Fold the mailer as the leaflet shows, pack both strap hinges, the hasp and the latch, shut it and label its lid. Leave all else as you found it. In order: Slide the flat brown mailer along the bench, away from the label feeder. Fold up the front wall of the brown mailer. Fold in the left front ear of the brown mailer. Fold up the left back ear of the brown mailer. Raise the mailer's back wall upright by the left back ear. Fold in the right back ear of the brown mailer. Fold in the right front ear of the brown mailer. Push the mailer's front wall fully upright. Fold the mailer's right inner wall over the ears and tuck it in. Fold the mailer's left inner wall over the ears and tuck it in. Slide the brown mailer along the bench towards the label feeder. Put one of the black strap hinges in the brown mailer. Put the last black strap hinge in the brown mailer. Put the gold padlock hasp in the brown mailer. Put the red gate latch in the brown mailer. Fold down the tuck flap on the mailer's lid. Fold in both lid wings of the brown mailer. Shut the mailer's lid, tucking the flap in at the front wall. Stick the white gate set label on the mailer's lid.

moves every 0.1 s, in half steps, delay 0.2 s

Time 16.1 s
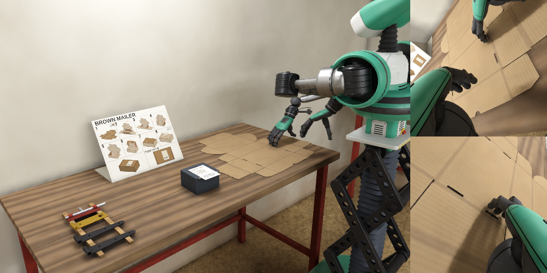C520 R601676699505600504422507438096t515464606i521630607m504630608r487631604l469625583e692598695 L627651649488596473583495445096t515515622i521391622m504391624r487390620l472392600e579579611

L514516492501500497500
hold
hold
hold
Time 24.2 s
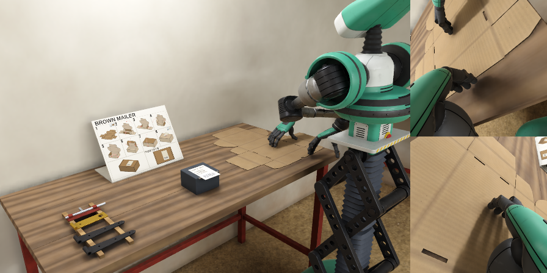C520 R601677696501600500418501442096t515463606i521630607m504630609r487631604l469625583e691601682 L635671648490596475579493439096t515515622i521391622m504391624r487390620l472392600e584604611

R502504499
R502510499
R500514500
R500518500
R501520497
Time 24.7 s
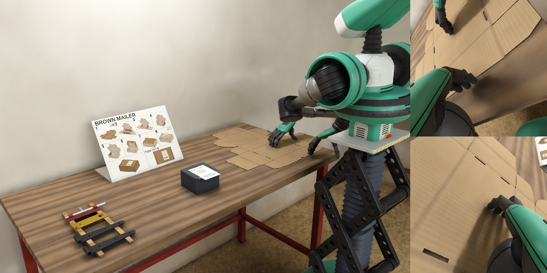C520 R602678696500600500418500442096t515463606i521630607m504631608r487631604l469625583e691602682 L635671647490596475579493439096t515515622i521391622m504391624r487390620l472392600e584604611

R504524495
R506530494m499498502
R507532492t500501501m499498503
R509532491
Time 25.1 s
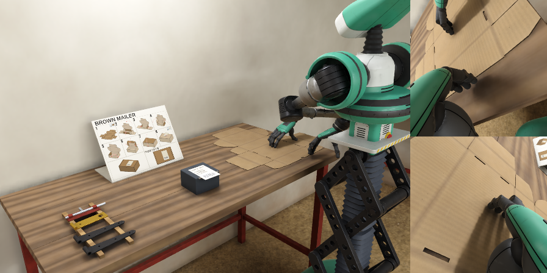C520 R601679696498600500418499442096t515463605i521630607m504632606r487631604l469625583e691603681 L636671647489596476579493439096t515515622i521391622m504391624r487390620l472392600e584604611

Rm500497504
Rt502502502m501496505
Rt503502502i501499501
Rm501493506
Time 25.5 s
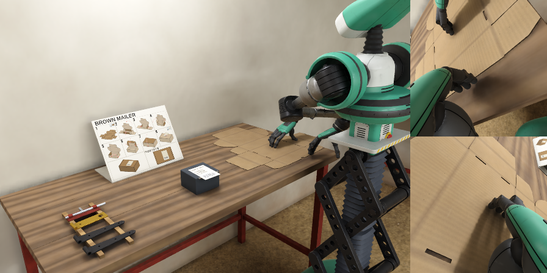C520 R602679696498600500418499443096t513463605i520630606m503634605r487631604l469625583e691603681 L636671647489596476579493439096t515515622i521391622m504391624r487390620l472392600e584604611

R506534494t503502503 L503508505
R506536494t504503503m501492506 L509520511
Ri501499501m501491507 L507520512
R508538493t504503504 L500510509
Ri501499502m501490508 L494504510
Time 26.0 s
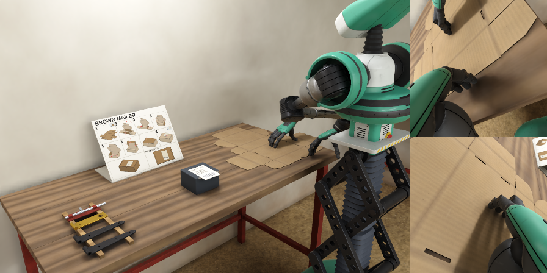C520 R602679696498600500418498443096t514463605i521630606m504634606r487631604l469625583e691603681 L637673648489596476579493439096t515515622i521391622m504391624r487390620l472392600e586605611

Rt504504504m501489508 L492504511i502501500
R508538493m501488508 L491502512
L488502511i503500500
Rt504504505m501487508 L488502511
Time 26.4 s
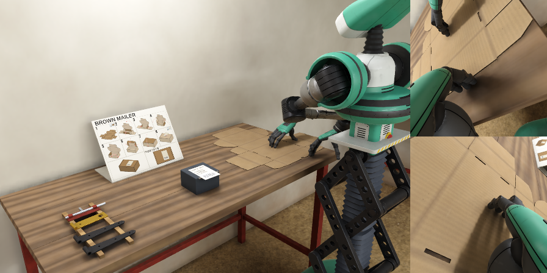C520 R601679696497600500418498442096t514463605i521630607m504634606r487631604l469625583e691603681 L637673649489596476579494439096t515515622i519391622m504391624r487390620l472392600e587605611

Ri500499500 L490504510
Rm501486508 L491504509
hold
Rm502485508 Li503496499
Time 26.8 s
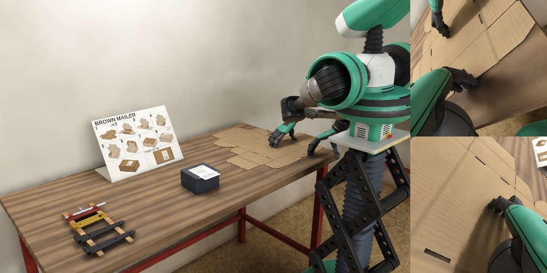C520 R601679696497600500418498442096t514463605i521630608m504633607r487631604l469625583e691603681 L636673651489596476579494439096t515516622i520393623m504391624r487390620l472392600e586604611

Li504495499
Rt505505504i501499500m502484509
L493508508504500507500i504494498
Rm502483509 L491512512512500518500i504493497e524518494
L491516512519500526500i504491496e534528488
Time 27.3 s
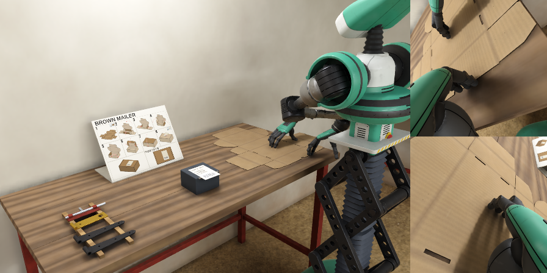C520 R601679696497600500418498442096t515462605i521629607m504633607r487631604l469625583e691603681 L635673651489596476579494439096t515515622i520395624m504391624r487390620l472392600e586604611

Rm502482509 L491516509520500528500i505487495e538528486
L493510508518500524500i505484495e534514495
Ri500500501m502481509 L493504508514500517500i505481494e524492510
R510540492m502481510 L492494511509500511500i504480493e513474523
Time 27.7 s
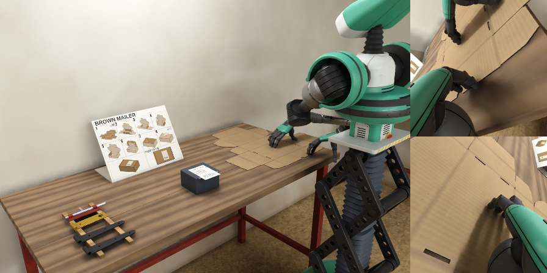C520 R601679696497600500418498442096t515462605i521629607m504633607r487631604l469625583e691603681 L634675652472595488578515440096t515515622i521401625m504391624r487390620l472392600e593609609

R510542494m502480510 L490482515506500506500i504478491e503466526
L485476518i504476490e493464524
L482470521i504474489e487462521
Ri500501500m503479510 L480468525499502498500i505473487e480466518
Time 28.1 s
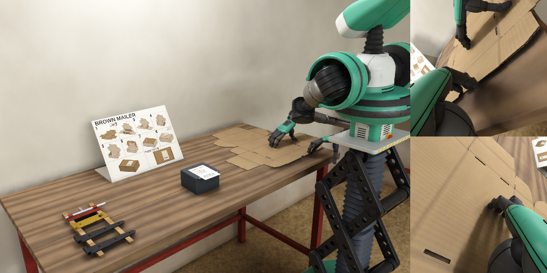C520 R601679696497600500418498442096t515462605i521630607m504633607r487631604l469625583e691603681 L634674652464593495577527442096t515515622i521401626m504391624r487390620l472392600e597605613

L474464528496500497500i505471486
Rm503478510 L472468532495500496500i506470486
Rt505506505i500499500 L468474534494500494500i507469486e468488500
R509542495m503477510 L467486535i508470485e469498494
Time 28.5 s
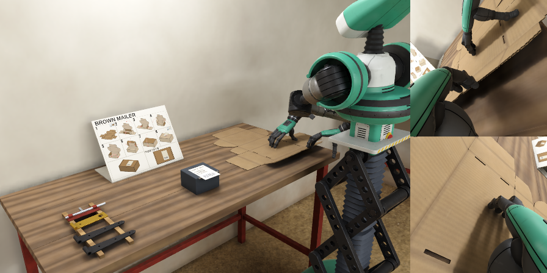C520 R601679696497600500418498442096t514462605i521631607m503633607r487631604l469625583e691603681 L633667654465593494577525441096t515515622i520399624m504391624r487390620l472392600e594599616

L471494530495500496500e476502495
Rm503477510 L481496520i503494495e485502497
Rm502476510 Li502498499
Ri500499500 Li501501501
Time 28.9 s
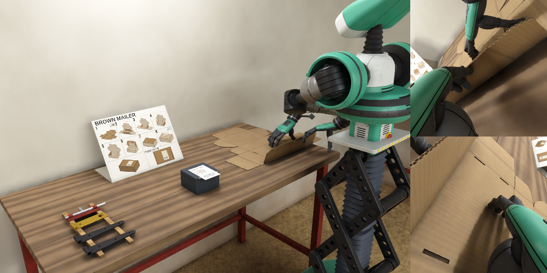C520 R601679696497600500418497442096t516462604i521630607m505632607r487631604l469625583e691603681 L629663659468594491578521441096t515516622i524373613m504391624r487390620l472392600e589598616

Rm501476511 Li500504502
Rm501475511 Li499508504
Rt503507505 Li499510505
Li498508503
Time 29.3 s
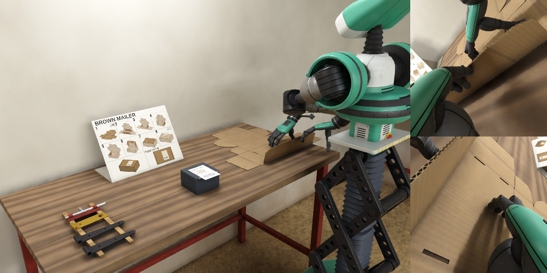C520 R601679696497600500418498442096t516462604i521630607m505632607r487631604l469625583e691603681 L628663659468594491578521441096t515516622i524376615m504391624r487390620l472392600e589598616

Rm501474511 Lt500501499m500499499r500499500
Rt502507505 L500490500497500495500t500506496i498496496m500493495r500493496l500495496
L507472492492500490500t500509495i499490493m500491494r500491495e486476508
L515466482486500483500t499507496i499489493m500492495l500494495e482474508
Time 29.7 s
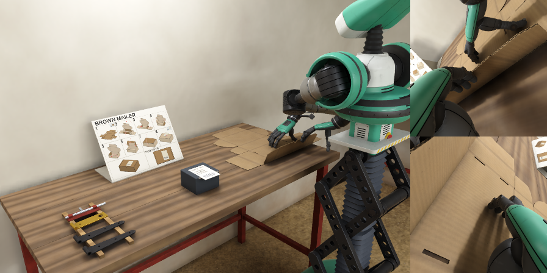C520 R601679696497600500418497442096t516462604i521629607m504632607r487631604l469625583e691603681 L628663659468594491578521441096t515516621i522390621m504391624r487390620l472392600e589598616

Ri500501500m502473511 L524474473482500476500i500490494l500496496
L531504465480500472500t500501499i500497500e484530479
L531540462482500476500t501501499i500502502e500564463
Rt502507505m501473511 L523566471487500484500i500504503l500500501e512576456
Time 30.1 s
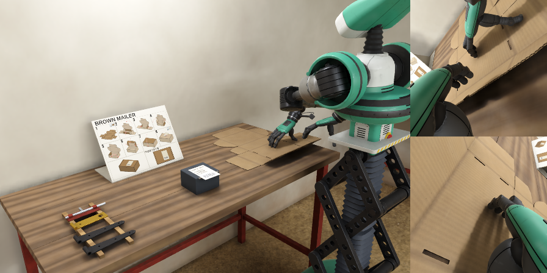C520 R601679696497600500418497442096t515462604i521630607m504632607r487631604l469625583e691603681 L632657655479596483579506439096t514524617i521380614m504381618r487381615l472386595e585595616

L509576488e520568457
Rt501508506 L493552508i500501501m500501500l500499500e514546467
L478514526e500522479
L468480534e489510488
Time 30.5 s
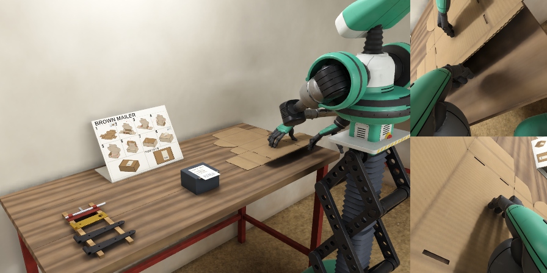C520 R601679696497600500418497442096t515462604i521630607m504632607r487631604l469625583e691603681 L638669648491596474579491439096t515524616i521382616m504381618r487381615l472385594e586609608

L465460536500504500500e484502493
Rm502473511 L462458535504508503500m500498500
L460464539510510506500
L456474540514510508500
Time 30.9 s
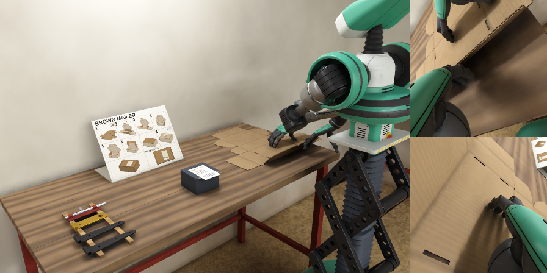C520 R601679696497600500418497442096t515462604i521630607m504632607r487631604l469625583e691603681 L633667653490596474578491438096t515524616i521382617m504383618r487381615l472385594e585612604

Rt502508506m502472511 L453486542516512507500m500496499e468490495
L449498540513516499500m500495498e455494484
L446506535509518488500e441492476
L446514535506514485500m500494497e448490476
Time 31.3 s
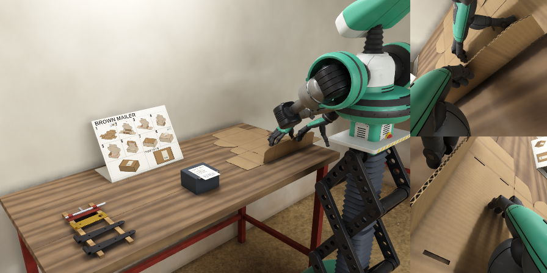C520 R601679696497600500418497442096t515462604i521630607m504632607r487631604l469625583e691603681 L624661661484597484573501432096t515524616i521382617m504385620r487381615l472385594e579609605

L451526539501508490500e468492484
Rm502472510 L463526532500504496500
L482516517i499497498m500497499
L493508508i499496498
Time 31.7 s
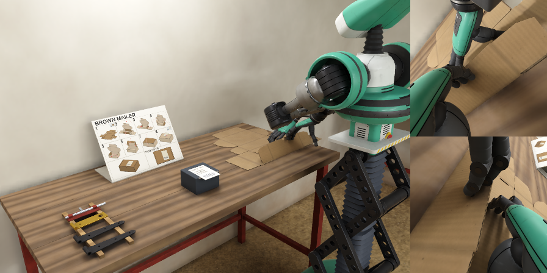C520 R601679696497600500418497442096t515463604i521630607m504631607r487631604l469625583e691603681 L614663668490599490565499424096t515524616i522385618m504381617r487381615l472385594e569607601

Li499494497
L494506506r500502501l500501501
Rt503509506 L498492488495506496500t500494504i500501502m500504504r500507504l500506505
L505468460494516494500t500489507i500507506m500510507r500512507l500510508
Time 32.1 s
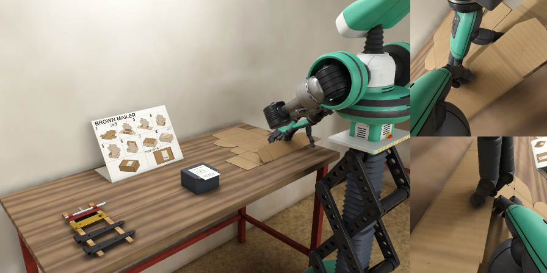C520 R601679696497600500418497442096t514463604i521630607m504631607r487631604l469625583e691603681 L613664670490599490565499424096t515524616i521385618m504382617r487381615l472385594e568607600

L506464442493526492500m500510506r500504502l500503502
L497480437495532491500t500490502i500505501m500503500r500503502l500503502
L487494441495536491500t500471505i500517505m500510502r500503501l500502502e438482450
L481500446496538493500t501467504i500518504m500511502r500504502
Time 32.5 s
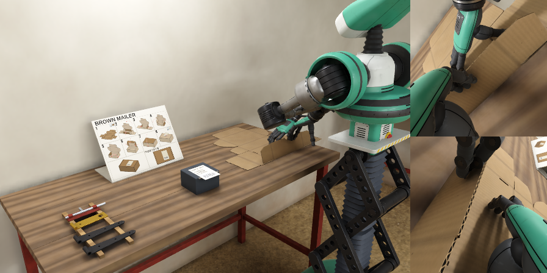C520 R601679696497600500418497442096t515462604i521630607m504631607r487631604l469625583e691603681 L614658660492599489553495415096t515515622i521391623m504391624r487390620l472392600e562606596

L476504454497538495500t501468503i499518505m500511503
L472506458499538494500t500520497i500490498m500495500
Rm502473510 L470506459499538494500
Rt502509507 L469504460499538494500
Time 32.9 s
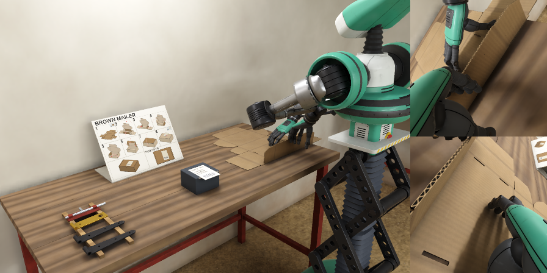C520 R601679696497600500418497442096t515462604i521630607m504631607r487631604l469625583e691603681 L610658649493599490527492404060t516481627i521409628m504402626r488393621l473397603e549602584

Rm502474511 L469506460500538496500m500498500e458462432
Rt501509507 L468508458500538496500e462458432
L463510459500536496500
L460510461499536494500
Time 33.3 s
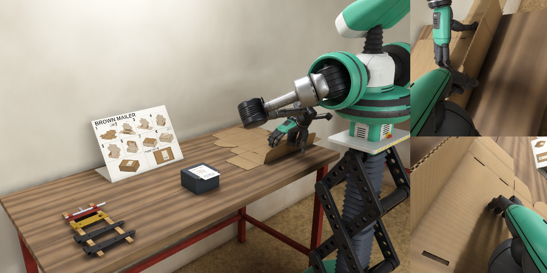C520 R601679696497600500418497442096t515462604i521630607m504631608r487631604l469625583e691603681 L603659639493599492498492400096t515511623i521396625m504393625r488393621l473397603e539595570

L455512461499538494500
Rt502510507 L449512462500538496500
L446514464499538494500
L442518466499538494500l498499500
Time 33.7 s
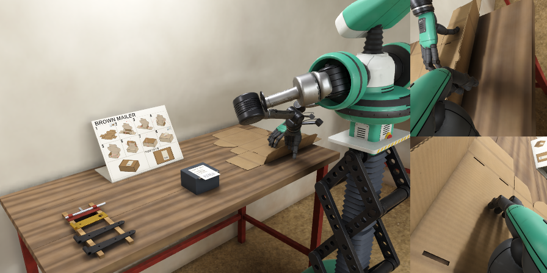C520 R601679696497600500418497443096t515463604i521630607m504631608r487631604l469625583e691603681 L595661629495600494470493405096t515512623i521396625m504393625r487393621l473396602e533586553

L440520470499536494500l497499500e496454463
L438520471497536495500
L433524473495534496500l496503502
L428532478495530496500l495505503
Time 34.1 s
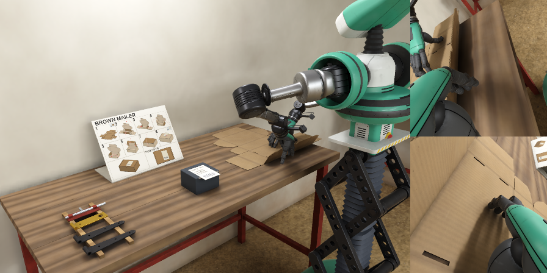C520 R601679696497600500418497443096t515463605i521630607m504631608r487631604l469625583e691603681 L584663622497600497444496417096t515512623i521396625m504393625r488393621l474392599e532576541

L427532488495526496500l497503502
L422530500497522499500
Rm502473510 L427522520497514499500r497502501
L434512541495506498500l503502501
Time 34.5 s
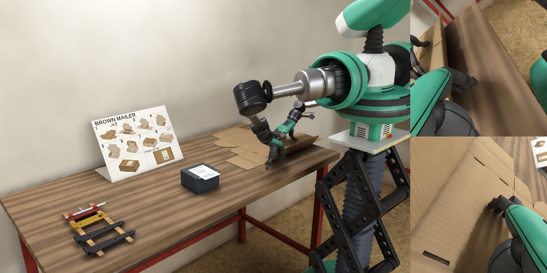C520 R601679696496600500418497443096t515463604i521630607m504631608r487631604l469625583e691603681 L570668617499600498427498431096t515512623i521396625m505393625r491391620l468396602e532572538

L446502560r496503502l504501501
L460494573r496502501e494504563
L480490580l503498499
L498488583r495500500
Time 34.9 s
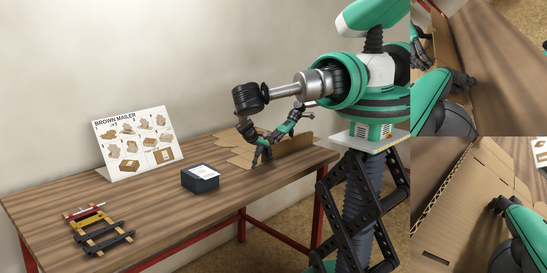C520 R601679696496600500418497443096t515462604i521630607m504631608r487631604l469625583e691603681 L557669626499600497424497435096t515512623i521396625m504393625r489394622l469398604e531575543

L513488584r494496499l508500500
L527488586r491491498l510503501
Rt502510507m503478510 L541492582m497493498r493489497l511504502e508500569
L554498573m494488496r492488496l511508505e509496561
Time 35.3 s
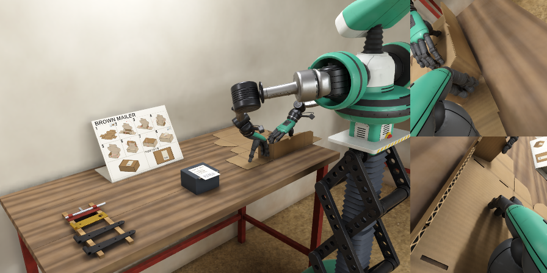C520 R600678696496600500418496443096t515463605i521630607m502624609r487631604l469625583e691603681 L557667640499600496423497436096t515512623i521396625m508401627r491404625l465391599e531576557

Rm505490507 L560504554m492484495r492486496l512511506e508498548
R513548490t502506504m505499506 L562510529m491481494r492484495l513513508e506496536
R512548489m506505506 L551512517m490478493r492481494l514514508
R510546490t503504503m505511506 L530512513m490477492r493480493l515516509
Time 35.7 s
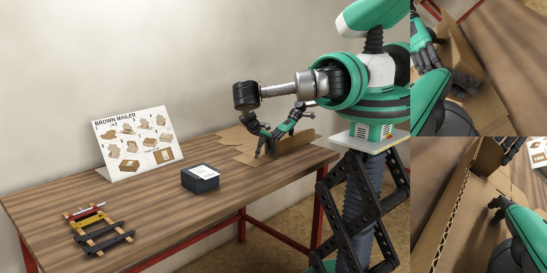C520 R601678696494600500418495444096t514466607i521630607m502605611r487631604l469625583e692603681 L566667649499600498423498437096t515512623i522396625m509406628r488403624l466386596e533577567

Rm504515505 Lm489476492r493478492l516518510
R510544492t503502502m504521502 Lm489476491r493477491l516519511
Rm504524502 L512508514i500499500m488475491l517521511
Rt503500501m504528499 L488502511t500503498i500496498m489471487r493472487l518519510
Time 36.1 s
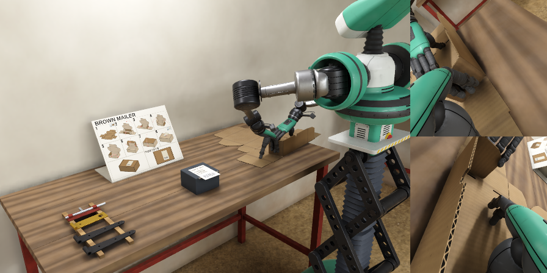C520 R601677696495600499418495443096t514467608i521630607m505604612r487631604l469625583e692603681 L570668649499600500423499436096t515512623i521396625m508402627r487401624l466385595e533577568

Rm502524496 L450492505i500496498m488470486r493471486l519522511
Rt505501501m501515495 L422490484m487474486r493472486l518523511
R510536497t507502502 L413494459m487480489r491476487l515525512e491488450
R510536497i500499501m499500501 L420498451497494502500m493496497r503506504l501497498e492488449
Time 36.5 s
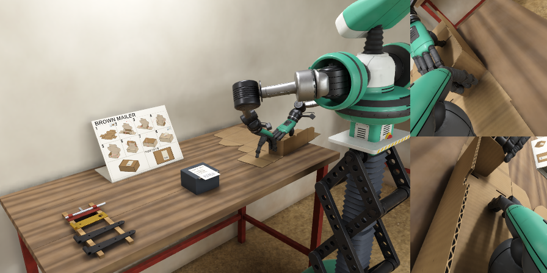C520 R601679696498600500418498442096t512463605i521630607m508637607r487631604l469625583e692603681 L563666649498600499423498437096t515514622i521392623m502381619r485383617l475395601e533577566

Rt506502502m499496502 L420498467501494506500m504507505r506517509l496486494e496492456
R511536496t506502502i499497502m498494503 L418502493506492510500m507513508r504517509l495486494e499496473
Rm497493503 L413504521511488515500m507514508r503508504l496491495
R511538499t507503503i500497503m497492505 L412504540512484518500m506513506r502504502
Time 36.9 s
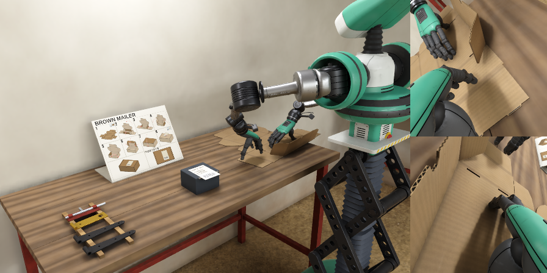C520 R601679696499600501419500442096t513463605i521632605m508640605r487631604l469625583e691603681 L546665640496600499425496434096t515515621i521391623m496375616r485384617l476400605e531575556

Rt508503502i501496503m496491505 L418506550512482521500l499496498
Rm496489506 L423508559512482521500
Ri501496504m496487507 L431510566509480520500e506502547
R512540498i501496504m496486507 L449522556507482517500e507506546
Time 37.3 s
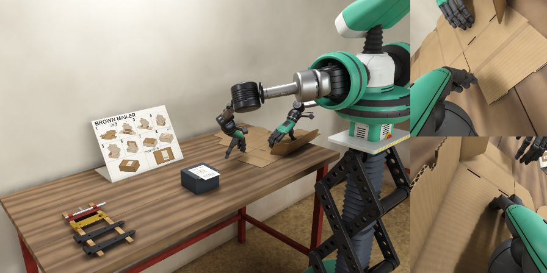C520 R601679696499600501419499441096t514463605i520631605m506639604r487631604l469625583e690603681 L527666648482598507435493425096t515515621i521391623m504390623r488390620l472393600e531576557

Rt508503503i501495504m496485507 L473534538504490511500e509516536
R512540498m496484508 L492536518503496505500e507518521
Ri502495504m497484508 L498518508501498502500e502508508
Rm497483508
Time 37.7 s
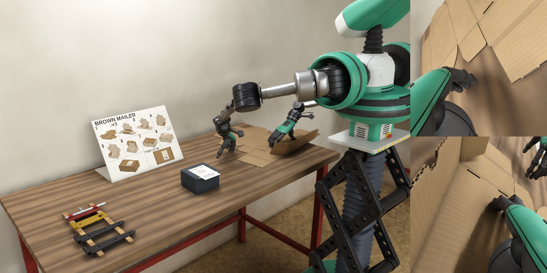C520 R601679695498600500419499441096t515462605i520631606m504636605r487631604l469625583e690603681 L518670658471595509443491418096t515515621i521391623m504390623r488390620l472393600e533579566

Rm497483508
Rm498482508
Rt507504503m498482509
Rm499482509 L497504504
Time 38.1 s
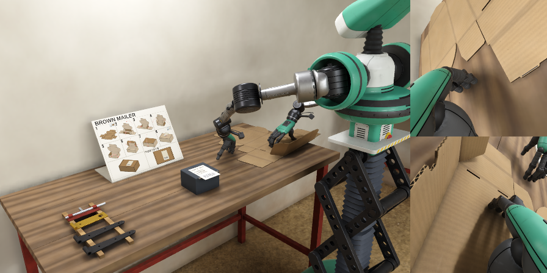C520 R601679696498600500419498441096t515462605i521630607m503633605r487631604l469625583e690603681 L518671658471595509444491418096t515515621i521391623m504390623r488390620l472393600e533580566

Rm499482509 L497506506
Rt506504503m499482510
Rm499482510
Rm499481510
Ri501496502
Rt505504503 L498502505
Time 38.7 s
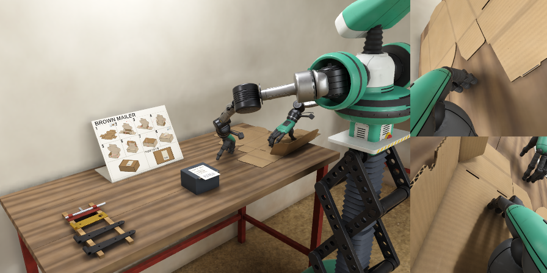C520 R601679696497600500419498441096t515462605i521629608m503632606r487631604l469625583e690603681 L517672658471595509444491418096t515515621i521391623m504390623r488390620l472393600e533580567

Rm499480510 Le503512496
Le504526486
Rt505505503i501498501m500480510 Le506536483
Rm500479510 L497504502e508536482
L495500503e509534483
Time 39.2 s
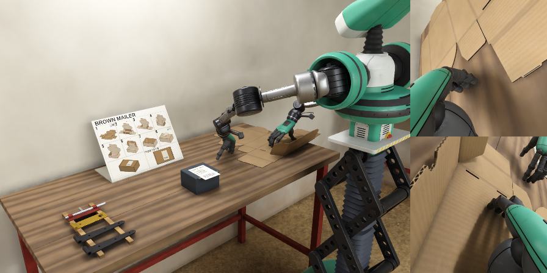C520 R601679696497600500419498441096t515462605i522629608m503632607r487631604l469625583e690603681 L518672659471595509444491418096t515515621i521391623m504390623r488390620l472393600e534583566

Rt504505504m500479511 Le510536485
Ri500499502m500478511 L497502504e513536486
Ri500499501 Le515538489
R514542497i499499501 L497502502e517538490
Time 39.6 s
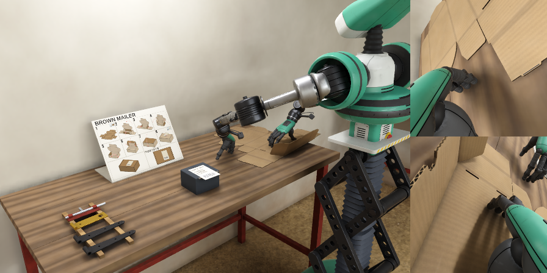C520 R601679696497600500419497441096t515462604i522629607m504632607r487631604l469625583e691603681 L517672658471595509444491418096t515515621i521391623m504390623r488390620l472393600e536591562

Rm500477511 L497504502e518538492
Le521538493
L497504504e523540496
Ri499500500 Le526540497
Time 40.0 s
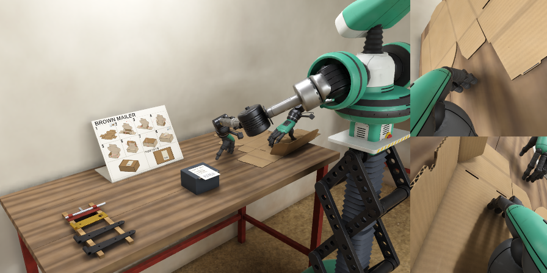C520 R601679696497600500419497441096t514463605i521629608m504632607r487631604l469625583e691603681 L517672658472595509443491418096t515515621i521391623m504390623r488390620l472393600e539599560

Rm500476510 L497502504e528538501
L497502504e519524501
Le507508501
hold
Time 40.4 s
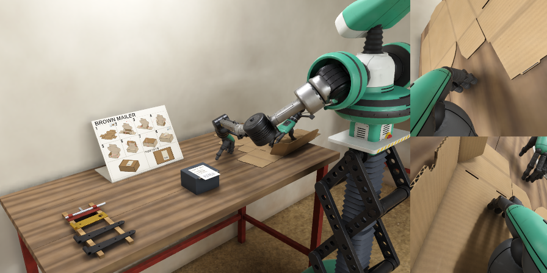C520 R601679695497600500419497441096t514463605i521629608m504632608r487631604l469625583e691603681 L518672658472595510443492418096t515515621i521391623m504390623r488390620l472393600e545607560

Rm500475510
Ri500501499
Rt505506504 L501496502t500498502i500503502m500503502r500503501l500503502
L511470491500498500500t500497501i500503501m500501500
Rm501474510 L529452477499496498500t500483504i500509503m500505501
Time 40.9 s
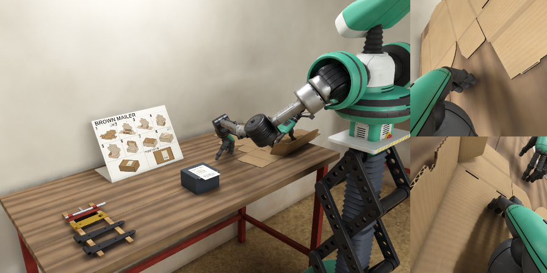C520 R601679695497600500419497441096t514463605i521629607m504632608r487631604l469625583e691603681 L518672658471595510443491418096t515515621i521391623m504391624r488390620l472393600e546608560

L551464460498492492500t500497501i500501500m500501500
L569488448498490488500t500488503i500506502m500505502
L578500443498488485500t500507499i500496499m500499501
Rm500473510 L582502443498486485500
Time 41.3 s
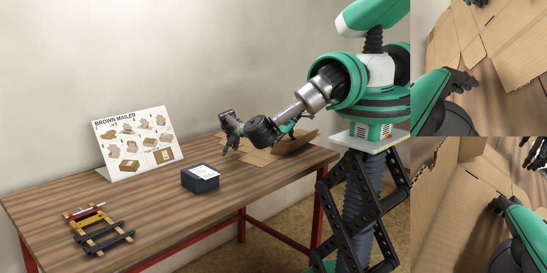C520 R601679696497600500419497441096t515462604i521630607m504632608r487631604l469625583e691603681 L526664651474596508447493416096t515506624i521397625m504394625r488393621l472396602e544606550

L583502444496486484500t500508498i500496499
L584502446496486484500
L586504452498484485500
L589506458500480484500
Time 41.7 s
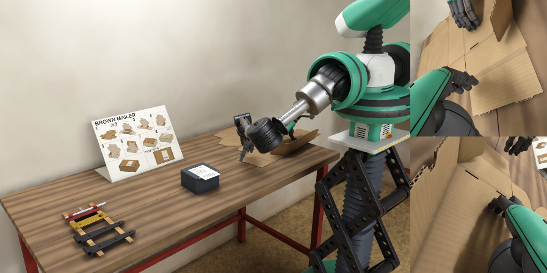C520 R601679695497600500419497441096t515462604i521630607m504631608r487631604l469625583e691603681 L545664638484599505455497411096t515511623i521394624m504394626r488393621l472396602e545604534

L592508465500474484500
Rm501472510 L592510476498470485500
Rt505506505 L579512495499472487500
L563514515503478489500
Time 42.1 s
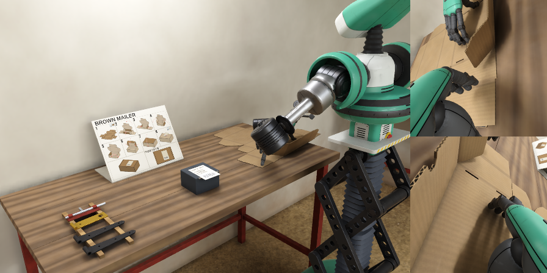C520 R601679695497600500419497441096t515462604i521630607m504631608r487631604l469625583e691603681 L565666628495600504471502404096t515512623i521394624m504394626r488393621l472396602e547601523

L541516537506488494500
Rt505507505 L518514552507500496500
L492506559503514498500
L475500558502526499500
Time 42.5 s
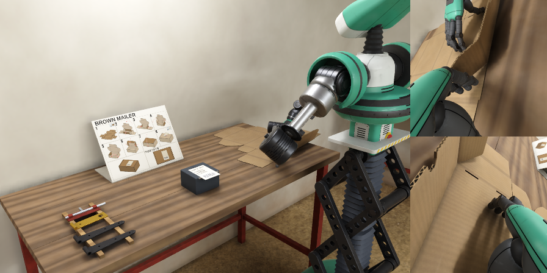C520 R601679695497600500419497442096t514462605i521630607m504631608r487631604l469625583e691603681 L578668632501600507483507402096t515512623i521394624m504394626r488393621l472396602e554609523

L471498551500534500500
L477498545499536498500
L486498545499536498500m500500499
Rm501472510 L490498544501536497500
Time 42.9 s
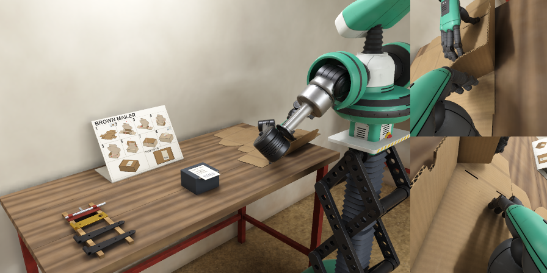C520 R600679695497600500419497442096t515462605i521630607m504631608r487631604l469625583e691603681 L573668643502600508464508407096t515512623i521394624m504394626r488393621l472396602e551611534

L496498546502538499500
Rm501471510 L498496545500534500500
Rt504507505 L500498530500520500500m500498500
hold
